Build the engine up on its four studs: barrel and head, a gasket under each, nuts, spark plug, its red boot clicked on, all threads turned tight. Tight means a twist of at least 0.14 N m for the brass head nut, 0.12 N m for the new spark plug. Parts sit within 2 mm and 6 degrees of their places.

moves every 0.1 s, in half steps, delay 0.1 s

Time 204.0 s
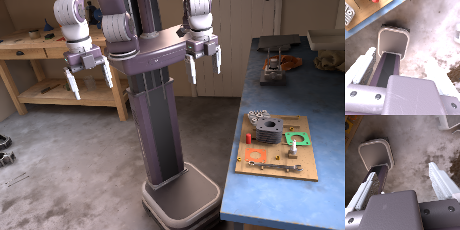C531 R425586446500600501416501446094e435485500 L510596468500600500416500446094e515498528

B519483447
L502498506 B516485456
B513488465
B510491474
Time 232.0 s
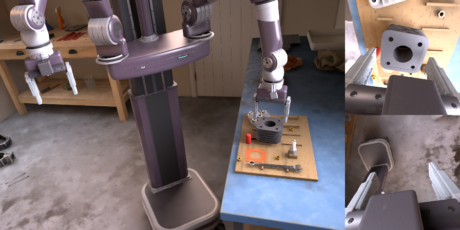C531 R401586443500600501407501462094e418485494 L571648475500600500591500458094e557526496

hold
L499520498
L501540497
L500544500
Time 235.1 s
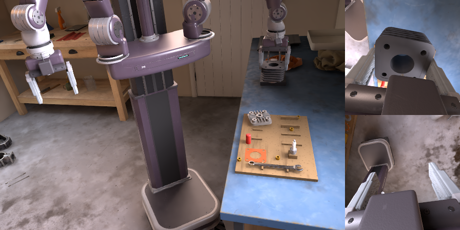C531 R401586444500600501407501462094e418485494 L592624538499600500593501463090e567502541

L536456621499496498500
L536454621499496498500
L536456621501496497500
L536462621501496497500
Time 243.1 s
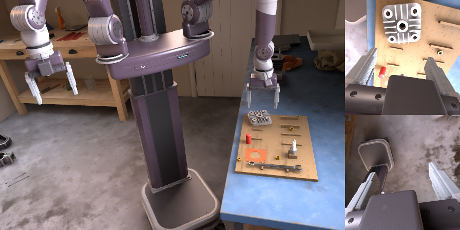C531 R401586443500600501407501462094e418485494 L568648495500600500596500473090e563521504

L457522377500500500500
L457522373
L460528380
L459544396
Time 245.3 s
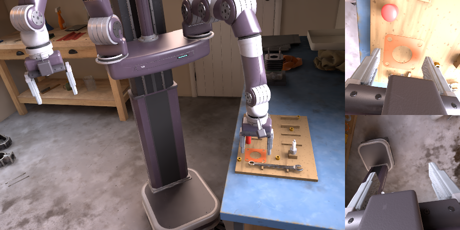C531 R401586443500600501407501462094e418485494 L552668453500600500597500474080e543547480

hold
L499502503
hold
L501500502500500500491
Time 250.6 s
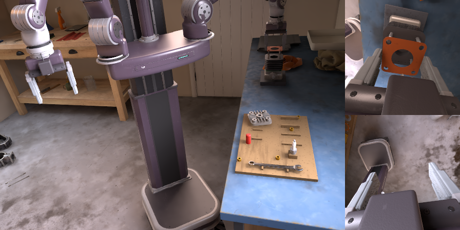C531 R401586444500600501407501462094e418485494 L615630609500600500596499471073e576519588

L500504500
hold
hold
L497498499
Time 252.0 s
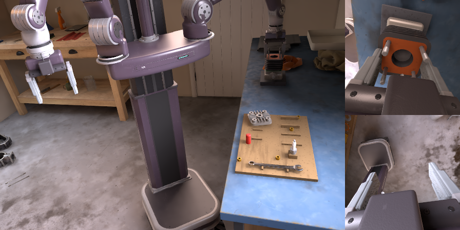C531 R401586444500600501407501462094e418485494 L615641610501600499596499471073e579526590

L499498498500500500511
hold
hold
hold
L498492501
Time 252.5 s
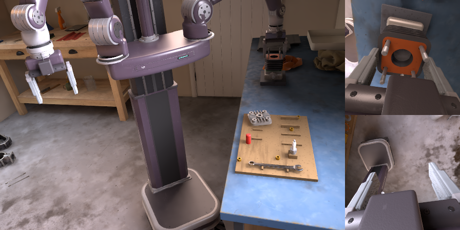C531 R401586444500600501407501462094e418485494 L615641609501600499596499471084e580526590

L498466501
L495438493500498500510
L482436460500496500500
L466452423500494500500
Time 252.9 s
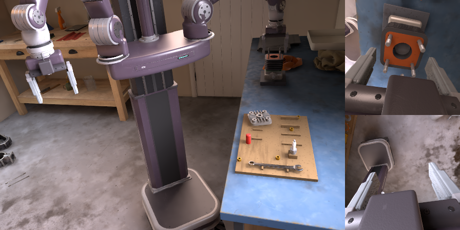C531 R401586444500600501407500462094e418485494 L615633608501600500596499472094e577521589

L452476394500490500500
L447496379501490502500
L445512373499490503500
L444520371498490501500
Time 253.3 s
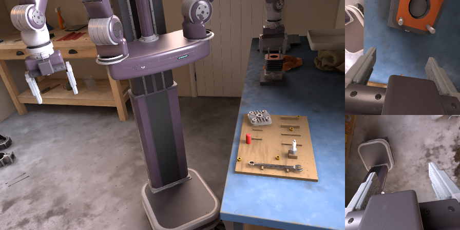C531 R401586444500600501407500462094e418485494 L605629586501600501598499479094e575510577

L443528374498490501500
L444532378498492501500
L450530388498492501500
L457528401499494503500
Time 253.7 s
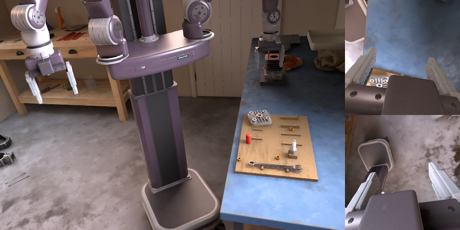C531 R401586444500600501407500462094e418485494 L593635561501600500599499485094e577509562

Re500498500 L458528405499494503500e490524419
Re499496498 L456530393500492500500e465530406
L450530382500492500500
L448530376498492501500
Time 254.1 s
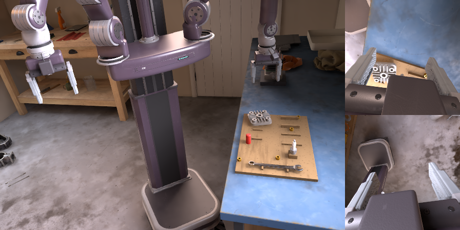C531 R401586444500600501407500462094e418485494 L583642539501600501600499490094e576514543

L452536381498492501500
L455546391498492501500
L464554409498492501500
L475556435496494501500
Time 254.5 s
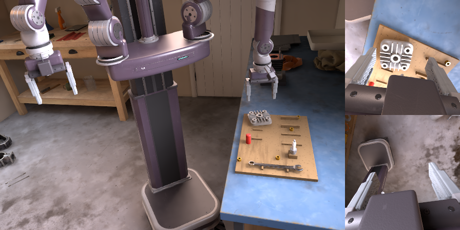C531 R401586443500600501407501462094e418485493 L573651515500600501600500496094e567523521

L486546460496494501500
L493524481
hold
hold
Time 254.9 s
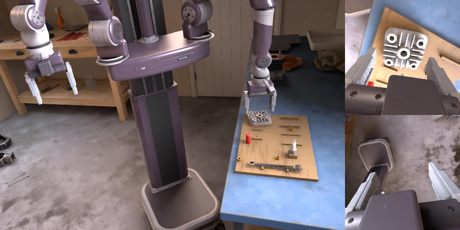C531 R401586443500600501407501462094e418485493 L570659508500600500600500500094e563532514

hold
L503520501
L505540502
L503546501
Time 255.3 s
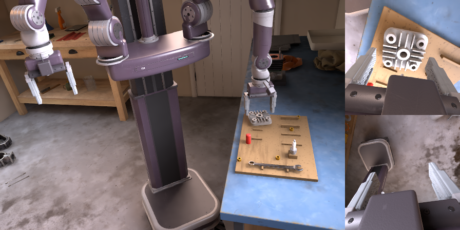C531 R401586443500600501407501462094e418485493 L570662508500600500600500499094e563534514

L501536502499500498500
L501520502
hold
hold
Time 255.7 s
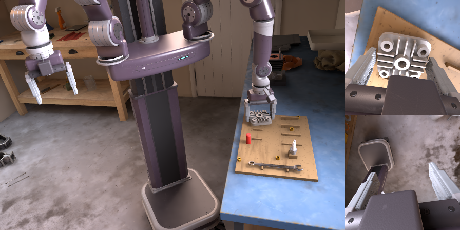C531 R401586443500600501407501462094e418485493 L570669508500600500600500499094e563542514

hold
L498498501500500500460
L498498501500500500460
L499500503500500500460
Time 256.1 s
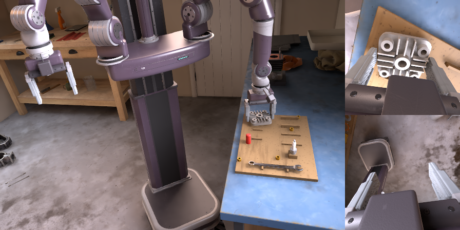C531 R401586443500600501407501462094e418485493 L570668508500600500600500499085e563542514

L501500502500500500490
L501500502500500500490
L501500502500500500490
hold
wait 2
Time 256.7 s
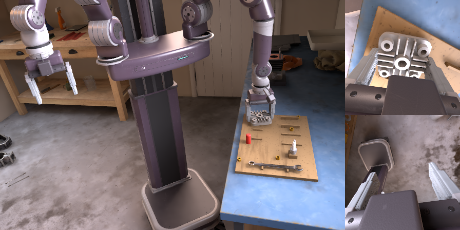C531 R401586443500600501407501462094e418485493 L571668508500600500600500499086e563542514

hold
L499470503
L500438506
L508414523500502500500
L517408547500504500500
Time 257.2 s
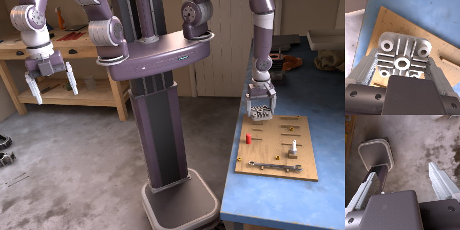C531 R401586443500600501407501462094e418485493 L571660509500600500600500499086e563536515

L529420577500506500500
L537440599501508502500
L544452612501508502500
L544456612502508499500
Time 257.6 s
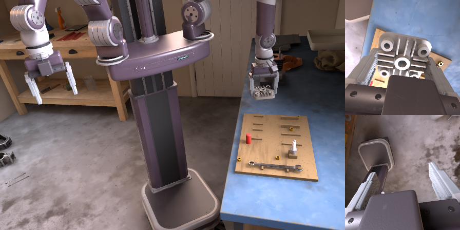C531 R401586443500600501407501462094e418485493 L578645525500600499600500494086e568520528

L538462603502508499500
L532466591502508499500
L531466589502506499500
L534464598502506499500
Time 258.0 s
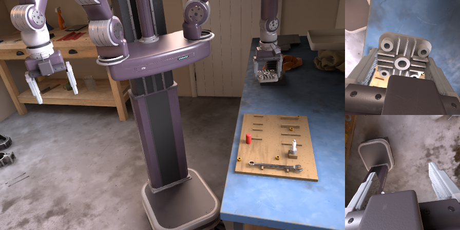C531 R401586443500600501407501462094e418485493 L588636545500600499599500489086e575511546

L538460609502508499500
L543458616502508499500
L545458616502510499500
L544464614502510499500
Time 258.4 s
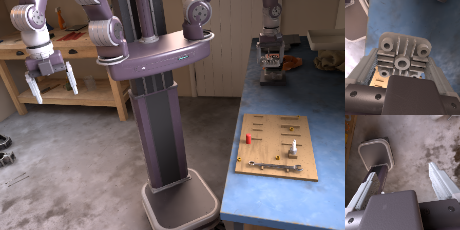C531 R401586444500600501407501462094e418485493 L597628567500600499599500483086e573506562

L545474611502510499500
L545486609502508499500
L544498607502508499500
L543506606502510499500
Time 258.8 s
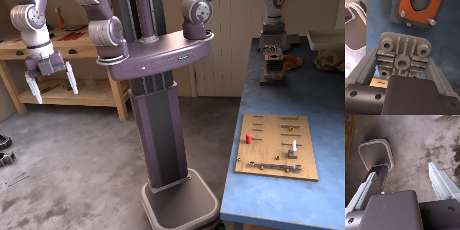C531 R401586444500600501407501462094e418485493 L606624590500600499597500477086e572507576

L539512594502510499500
L531518576
L520518550
L509510525
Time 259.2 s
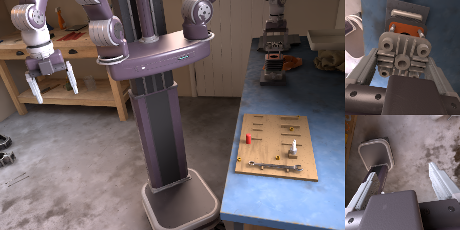C531 R401586444500600501407501462094e418485493 L614628608500600499596500472086e575516586

hold
hold
hold
hold
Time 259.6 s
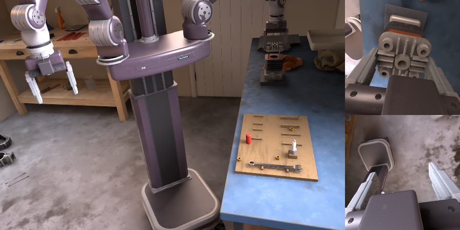C531 R401586444500600501407501462094e418485493 L615629609500600500596500472086e575518588

L497498499
L497502499
L497506499
L499508498
L499506498
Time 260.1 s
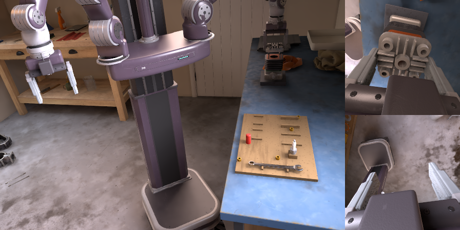C531 R401586444500600501407501462094e418485493 L615630609500600500596500472086e576519588

L497502499
hold
hold
hold
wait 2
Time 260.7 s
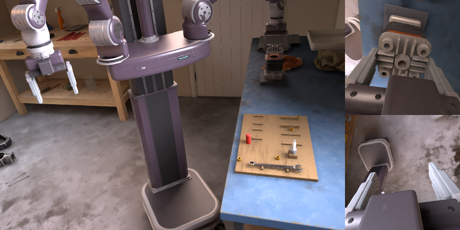C531 R401586444500600501407501462094e418485493 L615631609500600500596500472086e576520588

L497496499
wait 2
L497516499
L497536499
L497540499
L499530498
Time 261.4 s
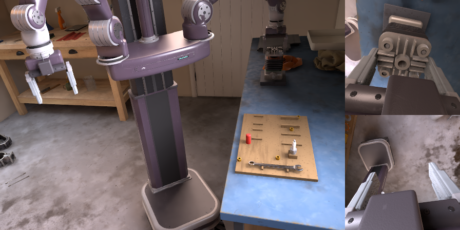C531 R401586444500600501407501462094e418485493 L615636609500600500596500472086e577523589

L499514498
hold
hold
L497498499502500499510
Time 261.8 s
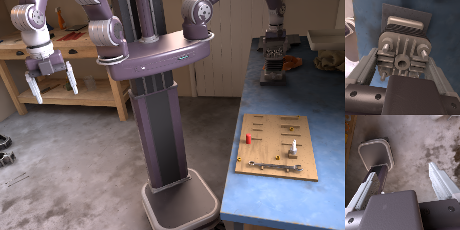C531 R401586444500600501407501462094e418485493 L615640609500600500596500472086e579526590

hold
L498498501500500500500
L498498501
L497482499
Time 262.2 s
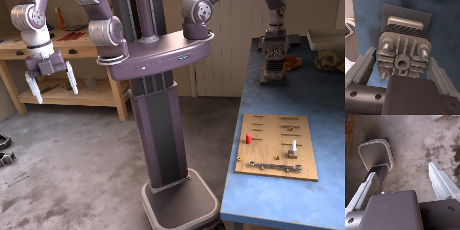C531 R401586444500600501407501462094e418485493 L615639609500600500596500472094e579526590

L497452499
L492432484500502500460
L478432455500504500460
L462452422500504500461
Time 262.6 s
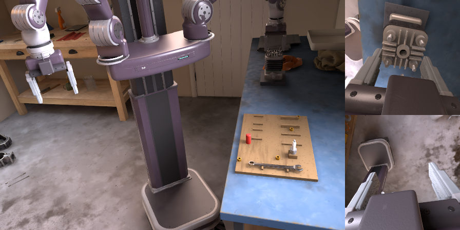C531 R401586444500600501407500462094e418485493 L614630607501600500596499471058e576519588

L450480395500506500500
L443500380498506501500
L441510374499506503500
L439516375499506503500
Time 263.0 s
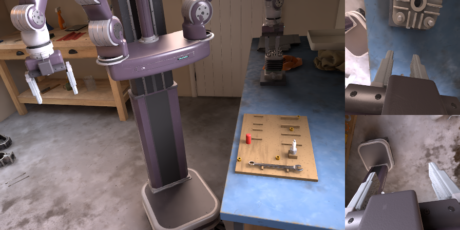C531 R401586444500600501407500462094e418485493 L603626585501600500595499467034e572508576

L440522377
L440524379498504501500
L440524377
L440524377498502501500
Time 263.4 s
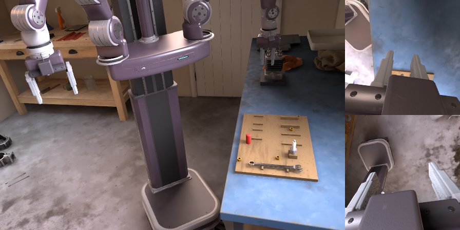C531 R401586444500600501407500462094e418485493 L591631560500600501593500464034e573506561

L440526379498504501500
L441526381e497520389
L445524379500502500500e484522381
L447522379500504500500e470522379
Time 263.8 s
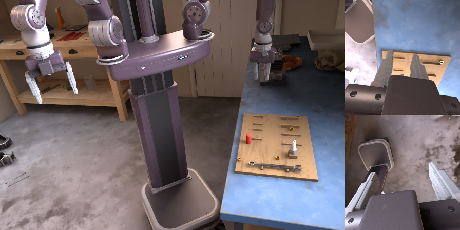C531 R401586443500600501407500462094e418484493 L578636534500600500593500463034e574509539

L441526381e461528384
L443526380497504499500e449526391
L443526380e441528398
L446526381498502501500e437530406
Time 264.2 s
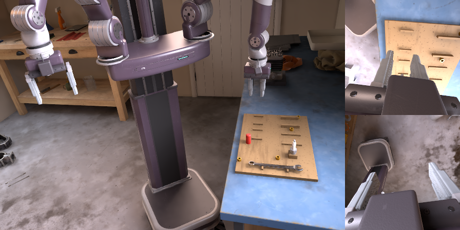C531 R401586443500600501407500462094e418484493 L566642509501600501592500460034e565514514

L446526381498504501500e432530414
L445524379e429532425
L446524377e430532433
L445522375499504498500e430538440
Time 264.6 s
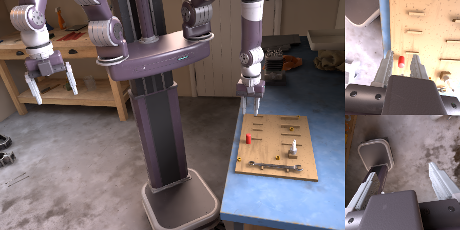C531 R401586443500600501407501462094e418485494 L554648484500600500591500459034e551521496

L444524376e434544445
L444532384498504501500e444554450
L448544395496504501500e454566455
Re500500500 L460554417496504501500e464572464
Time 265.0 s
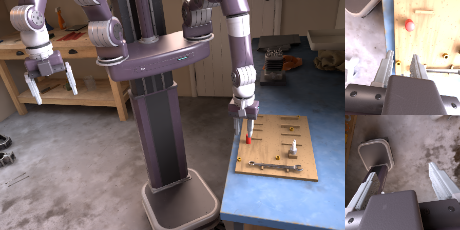C531 R401586443500600501407501462094e418485494 L542654459501600501590500456034e536530484

L474556443498504501500
L485544469
L493522487
hold
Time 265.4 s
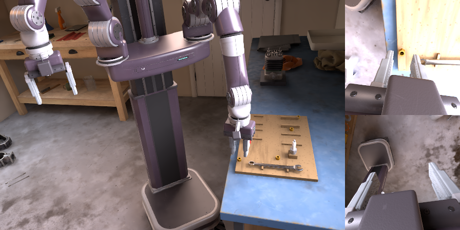C531 R401586443500600501407501462094e418485494 L537664449501600501589500455034e531543478

hold
hold
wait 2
L503500503
L504500505
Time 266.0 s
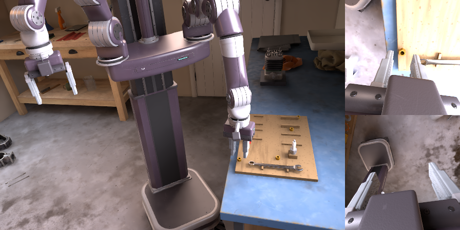C531 R401586443500600501407501462094e418485494 L537664448500600500589500455034e531544478

hold
hold
L501512502498502501490
L499526503
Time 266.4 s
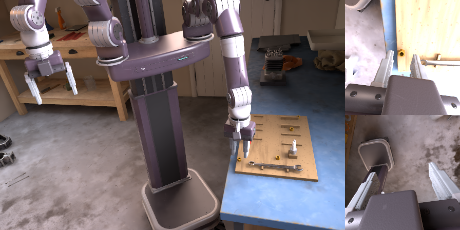C531 R401586443500600501407501462094e418485494 L537664449500600500589500455034e531544478

L499530503500502500500
L499524503
L501514502
hold
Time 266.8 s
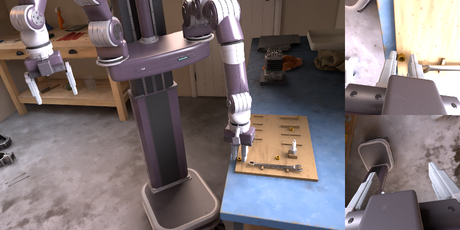C531 R401586443500600501407501462094e418485494 L537670449500600500588500453024e531549477

hold
L501498502500500500476
L501498502
hold
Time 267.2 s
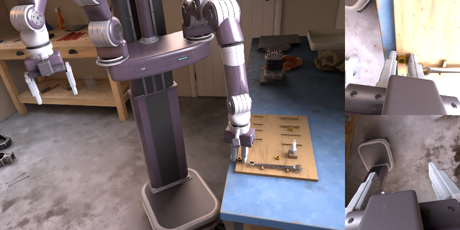C531 R401586443500600501407501462094e418485494 L537671449500600500588500453013e531550477

hold
hold
hold
L501468502
L503436508
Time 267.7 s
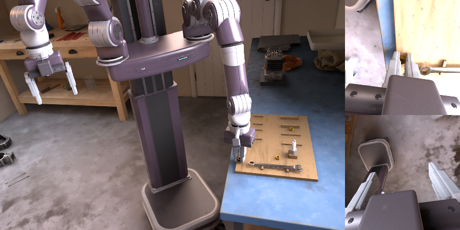C531 R401586443500600501407501462094e418485494 L537670449500600500588500453012e531550477

L513414530500492500500
L526414557501482502500
L543432587501472502500
L555456608503464501500
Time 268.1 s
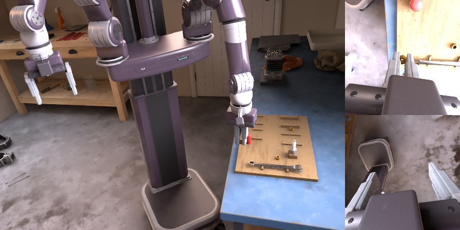C531 R401586443501600501407501462094e418485494 L541653456500600499592500461012e533534482

L558470617502462499500
L559474619502460499500
L558474622502460499500
L557472620502462499500
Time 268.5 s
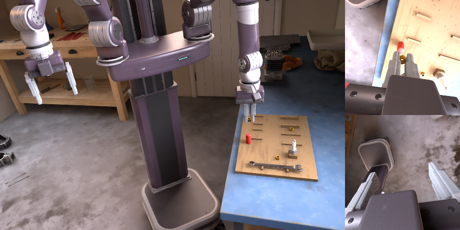C531 R401586443500600501407501462094e418485494 L553647479500600499599500488012e545523492

L557472620502462499500
L559472619501460502500
Re500498500 L558472617501460502500e552474600
L558472617501462502500e542476608
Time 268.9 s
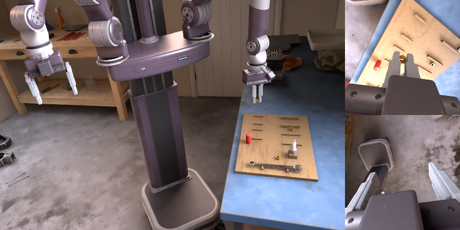C531 R401586443501600501407501462094e418485494 L566642504500600499599500515012e559516507

Re501500502 L558472617500462500500e535476611
Re500498500 L560470617500460500500e525476614
Re499496498 L563468613501460502500e512478612
L564468615501460502500
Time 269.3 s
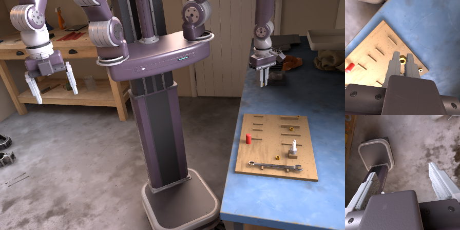C531 R401586443500600501407501462094e418485494 L578637528501600500591499542012e568511529

L561470619500460500500
L557474620502462499500
L557474620502462499500
L559474619504460499500
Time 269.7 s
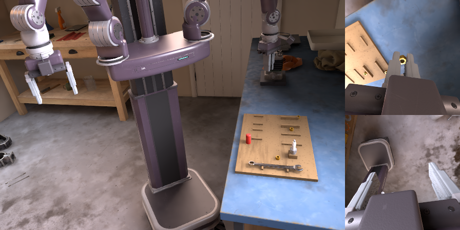C531 R401586444500600501407501462094e418485493 L591631552500600499576501565012e570507551

L559474619504460499500
L557474620502460499500
L556478618502454499500
L558484615503446501500
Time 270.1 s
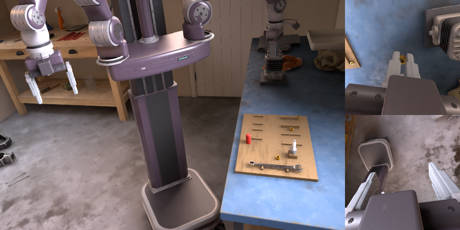C531 R401586444500600501407501462094e418485493 L604625576501600499554501584012e570507567

L556492612503438501500
L553500609502430499500
L552508605502424499500
L548512600502424499500
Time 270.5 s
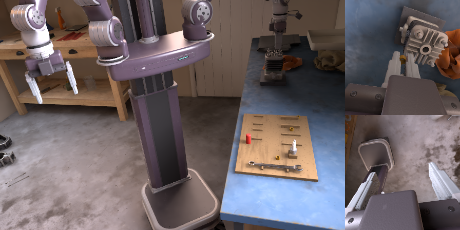C531 R401586444500600501407501462094e418485493 L616624599500600499510501599012e573514579

L539518582504446499500
L528522560504472499500
L515516531
L504506511501496497500
